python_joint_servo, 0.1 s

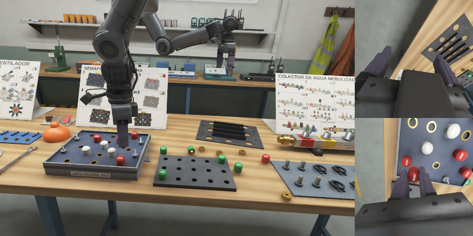R joints -16 90 -102 118 31 -25 74, -93 -445 110, 0 0 -100, -3 100 0, 24. L joints 24 -11 -39 89 16 -115 25, 461 -50 271, 0 0 -100, 0 -100 0, 94. Torso joints 689. Base. Camera -104 -979 399, 30 88 -38, 95 -30 4
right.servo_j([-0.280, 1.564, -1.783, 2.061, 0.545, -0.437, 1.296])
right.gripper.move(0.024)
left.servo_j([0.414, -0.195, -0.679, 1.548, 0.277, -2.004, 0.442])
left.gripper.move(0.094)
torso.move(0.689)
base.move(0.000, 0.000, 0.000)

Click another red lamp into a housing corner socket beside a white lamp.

right.servo_j([-0.326, 1.517, -1.821, 2.035, 0.641, -0.436, 1.100])
right.gripper.move(0.001)
